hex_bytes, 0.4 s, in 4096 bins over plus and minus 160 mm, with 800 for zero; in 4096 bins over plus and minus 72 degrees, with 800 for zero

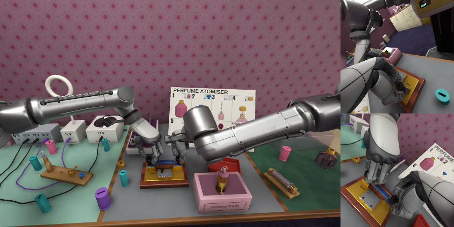R 34 408 452, -1 100 -1, -24 1 97, 31, tips 15 27 134, 26 74 135, 7 74 135, -11 44 71. L -81 406 448, 0 100 1, -90 0 43, 32, tips 15 -27 134, 25 -75 135, 6 -75 135, -11 -44 71. Base. Camera 1299, 0 45 90, 100 0 0

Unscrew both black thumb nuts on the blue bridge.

7F97FD8137FD7FDBE0B4A8008008008008008008008008008008008007F980580E805801BDAB0A800800800800800800800800800800800800800800800
